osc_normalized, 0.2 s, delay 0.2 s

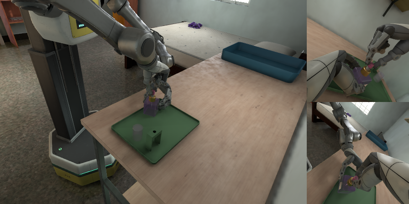R 536 -185 114, 0 2 -100, 35 94 2, 6, tips 16 34 135, 17 63 136, 7 49 68, -11 47 60. L 538 -178 50, -11 -92 -37, -99 12 0, 47, tips 13 -17 134, 25 -80 135, 7 -79 135, -10 -78 131. Camera 702 -732 478, -23 77 -59, 94 34 8

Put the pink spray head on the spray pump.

[-0.005, 0.003, 0.014, -0.009, 0.006, 0.042, 0.76, -0.006, -0.028, -0.003, -0.006, 0.041, 0.000, 0.000, -0.006, 0.013, 0.000, -0.007, 0.013, 0.000, 0.000, 0.000, 0.000, 0.000, 0.000, 0.38, 0.000, 0.000, 0.000, 0.000, 0.000, 0.000, 0.000, 0.000, 0.000, 0.000, 0.000, 0.000]
